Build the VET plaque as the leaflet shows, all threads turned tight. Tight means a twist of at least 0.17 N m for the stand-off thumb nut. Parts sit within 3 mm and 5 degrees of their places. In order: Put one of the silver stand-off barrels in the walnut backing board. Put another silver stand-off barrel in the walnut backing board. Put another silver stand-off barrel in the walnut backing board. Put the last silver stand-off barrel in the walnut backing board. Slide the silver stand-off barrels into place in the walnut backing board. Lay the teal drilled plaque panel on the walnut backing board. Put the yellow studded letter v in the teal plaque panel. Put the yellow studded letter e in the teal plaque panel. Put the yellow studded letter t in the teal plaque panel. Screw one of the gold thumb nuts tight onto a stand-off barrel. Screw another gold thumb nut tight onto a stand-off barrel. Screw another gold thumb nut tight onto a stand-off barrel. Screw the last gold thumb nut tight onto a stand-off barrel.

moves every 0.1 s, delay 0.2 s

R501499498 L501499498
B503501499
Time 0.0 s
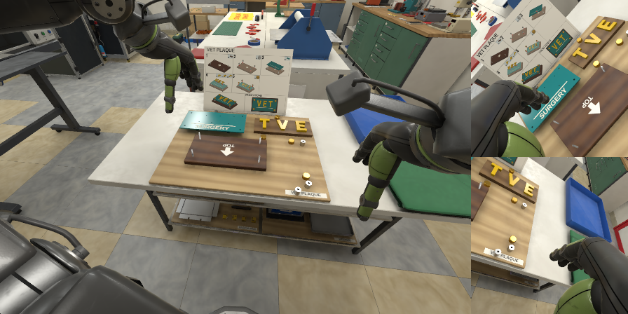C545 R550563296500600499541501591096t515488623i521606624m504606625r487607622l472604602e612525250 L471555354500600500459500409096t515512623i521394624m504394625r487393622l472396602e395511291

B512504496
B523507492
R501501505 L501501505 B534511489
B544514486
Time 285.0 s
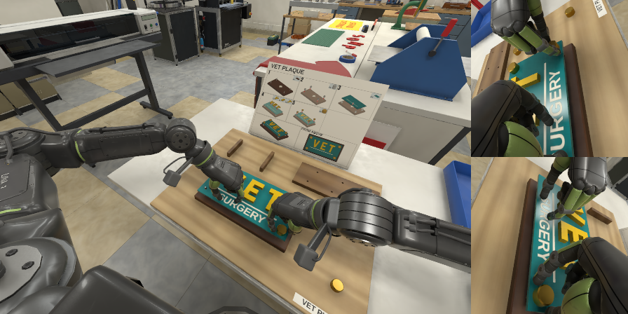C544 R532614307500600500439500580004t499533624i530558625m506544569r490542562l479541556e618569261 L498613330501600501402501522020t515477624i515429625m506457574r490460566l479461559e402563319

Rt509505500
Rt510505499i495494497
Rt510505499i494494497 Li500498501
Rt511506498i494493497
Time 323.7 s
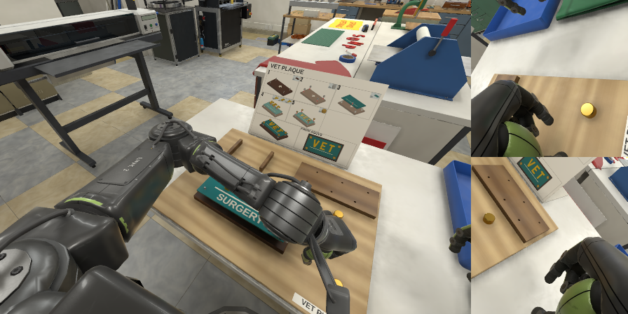C544 R608592281499600500513500599019t515523624i516571625m506544574r490540566l479539560e628552185 L548605287499600499403498478022t515479624i515427625m506457574r490460566l479461559e471569336

R543493484499492499500e494505490 L508526492
R534494488499493499500e497504495 L501524497
R525496492500495499500 L498518499
R513497495 L498509500
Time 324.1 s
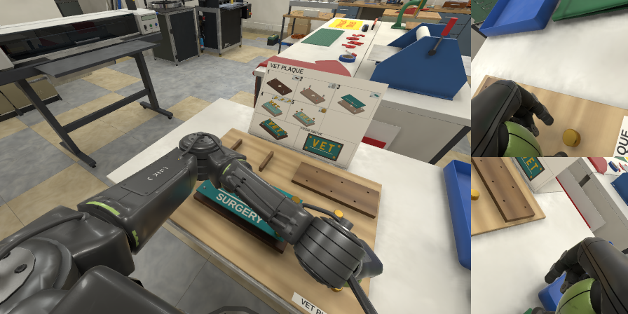C544 R629590275499600500501500600019t515523624i516571625m506544574r490540566l479539560e623555177 L557613280498600499404498471022t515479624i515427625m506457574r490460566l479461559e483574331

hold
R499499499
hold
hold
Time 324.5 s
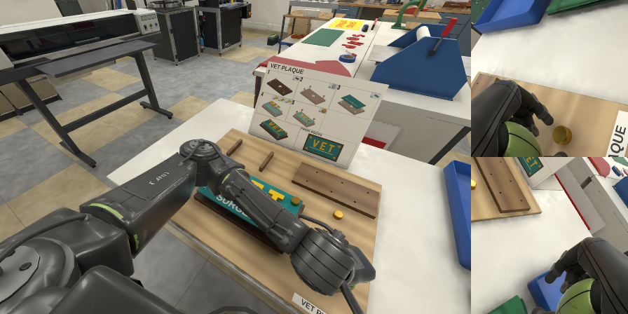C544 R636589272500600500496500600019t515523624i516571625m506544574r490540566l479539560e623556176 L557618280498600499404498471022t515479624i515427625m506457574r490460566l479461559e482577330

hold
R497498500 L498499501
R496498499 L497499501
R497498499
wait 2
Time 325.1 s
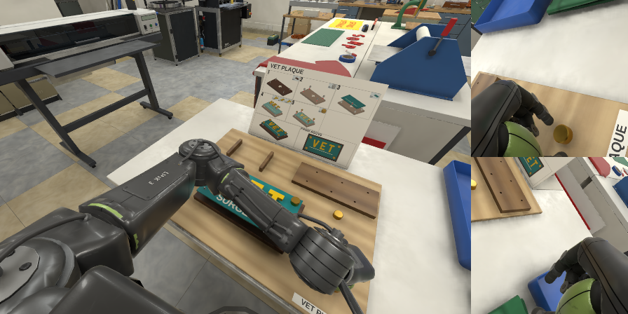C544 R635589272500600500496500600019t515523624i516571625m506544574r490540566l479539560e623556176 L557618280498600499404498471022t515479624i515427625m506457574r490460566l479461559e482577330

hold
L501501499501500499500
L503502499
L503502499501500499500
L503502500
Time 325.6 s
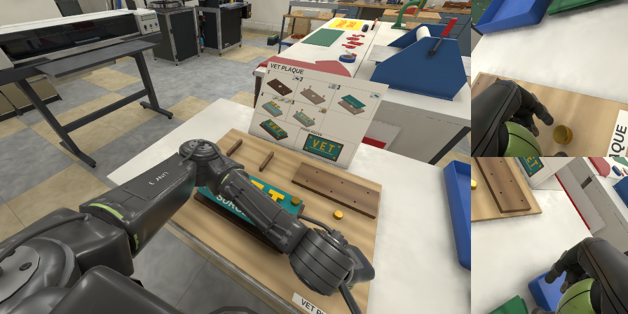C544 R636589272500600500497500600019t515523624i516571625m506544574r490540566l479539560e623556176 L557619280499600500404499471022t515479624i515427625m506457574r490460566l479461559e482577330

L502503500500499499500
L500504499
L499504499
L499505500
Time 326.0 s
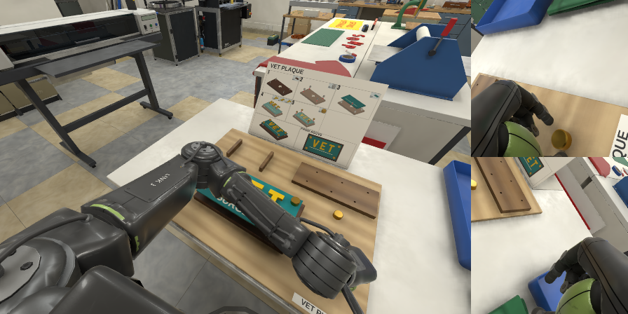C544 R636589272500600500497500600019t515523624i516571625m506544574r490540566l479539560e623556176 L559620280500600500405500470022t515479624i515427625m506457574r490460566l479461559e483578329

L499505500
L499504500
L499504500
L499503500
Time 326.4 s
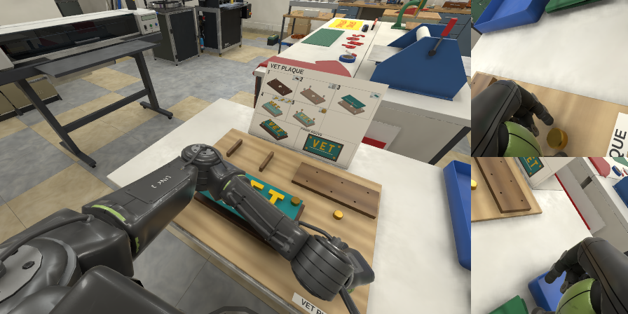C544 R635589272500600500497500600019t515523624i516571625m506544574r490540566l479539560e623556176 L559623280500600500405500470022t515479624i515427625m506457574r490460566l479461559e482580329

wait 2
Lt500496500i500505500
L499499499
Lt500496500i500506500
Lt500496500i500506500
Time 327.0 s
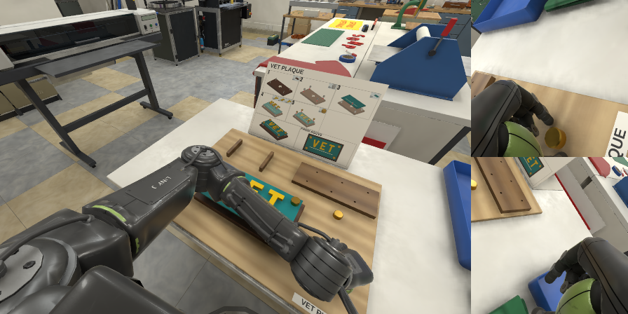C544 R636589272500600500497500600019t515523624i516571625m506544574r490540566l479539560e623556176 L559624280500600500405500470021t515478624i515428626m506457574r490460566l479461559e482581329

L498499500t500496500i500506500
Lt500496500i501507500
Lt500496500i501507500
Lt500498500i501505499
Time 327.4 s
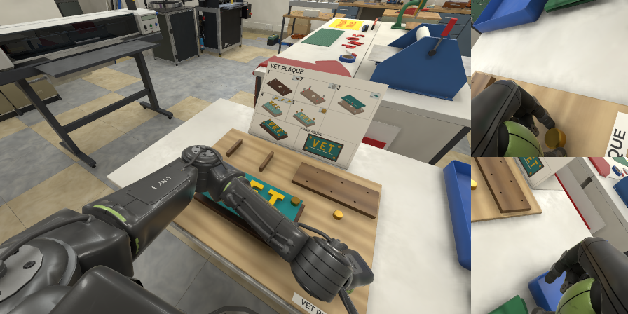C544 R635589272500600500497500600019t515523624i516571625m506544574r490540566l479539560e623556176 L559624280500600500405500470013t515473624i515434626m506457574r490460566l479461559e482581329

Lt500494498i501509497m500500498r500500499l500500499
Lt501489496i502513495m500500497r500500497l500500497
Lt501486496i502513496m500500497l501500497
Lm500500497r500500497
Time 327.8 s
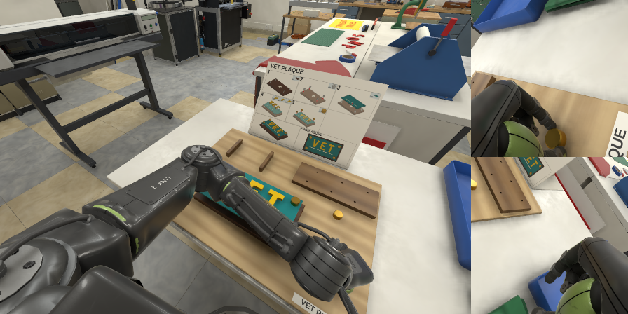C544 R635589272500600500497500600019t515523624i516571625m506544574r490540566l479539560e623556176 L559624280500600500405500470011t515472625i516437626m507457574r490460566l479461559e482581329

Lm500500497r500500497l501499498
Lm500500497l500500498
Lm500500497r500500497l500500498
Lm500500497r500500497l500500498
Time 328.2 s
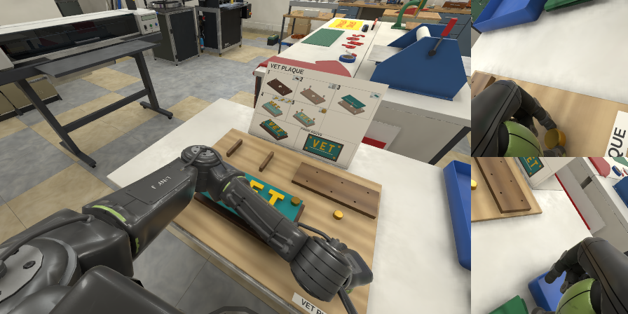C544 R635589272500600500497500600019t515523624i516571625m506544574r490540566l479539560e623556176 L559624280500600500405500470009t515471624i516438625m507457570r490460562l479460556e482581329

R497499501 L499497499
R485500505500498500500 L499489499m500500497r500499498l500499498
R472501510500496500500 L499479500e506486503
R461502514500494500500 L499467500e509478504
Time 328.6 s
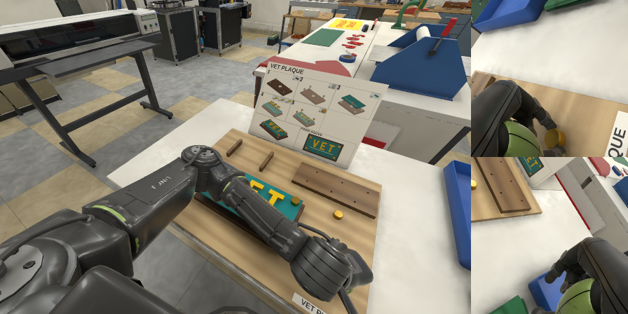C544 R635589272500600500497500600019t515523624i516571625m506544574r490540566l479539560e623556176 L559624280500600500405500470009t515471624i516438626m507456567r491460559l479460553e482581329

R453504517500493500500 L497459501t502487497m500499498r499499499l500499499
R450504518500493500500 L489461507
R449504518500493500500 L479467515
R449504518500493500500 L470480522r500499499
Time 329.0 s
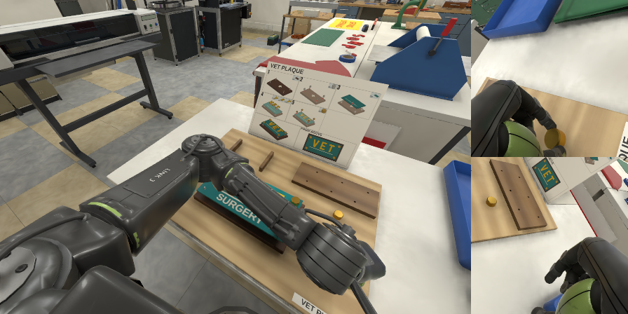C544 R620591278500600500488500599019t515523624i516571625m506544574r490540566l479539560e626554180 L559611280500600500405500470009t515471624i516438626m507456564r490459557l478459552e484573331

R449504518500493500500 L464492527
R450503518500492500500 L462498528
R450504518501492500500 L462499528
R450504518501493500500e507487546 L462499528e442495503
